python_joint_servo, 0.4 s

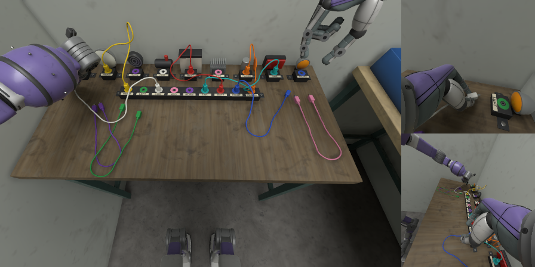R joints 109 68 -67 100 120 -81 -27, 448 -230 267, -23 10 -97, 41 91 -1, 14, tips 15 26 124, 15 67 125, 6 43 74, -10 41 66. L joints 84 46 -70 71 25 -94 156, 592 464 39, 47 26 -84, 48 -88 0, 2, tips 15 -34 124, 16 -57 125, 7 -44 64, -10 -42 56. Torso joints 420. Base. Head 0 62. Camera 155 0 482, 47 0 -88, 0 -100 0
right.servo_j([1.908, 1.180, -1.176, 1.745, 2.093, -1.411, -0.474])
right.gripper.move(0.014)
right.move_thumb(0.015, 0.026, 0.124)
right.move_index(0.015, 0.067, 0.125)
right.move_middle(0.006, 0.043, 0.074)
right.move_ring(-0.010, 0.041, 0.066)
left.servo_j([1.466, 0.805, -1.224, 1.237, 0.432, -1.638, 2.728])
left.gripper.move(0.002)
left.move_thumb(0.015, -0.034, 0.124)
left.move_index(0.016, -0.057, 0.125)
left.move_middle(0.007, -0.044, 0.064)
left.move_ring(-0.010, -0.042, 0.056)
torso.move(0.420)
base.move(0.000, 0.000, 0.000)
head.move(0.001, 1.080)

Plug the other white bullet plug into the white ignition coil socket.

right.move_index(0.015, 0.068, 0.125)
left.servo_j([1.527, 0.939, -1.239, 1.479, 0.521, -1.682, 2.454])
left.gripper.move(0.000)
left.move_thumb(0.017, -0.045, 0.120)
left.move_index(0.018, -0.045, 0.121)
left.move_middle(0.007, -0.045, 0.063)
left.move_ring(-0.010, -0.043, 0.056)
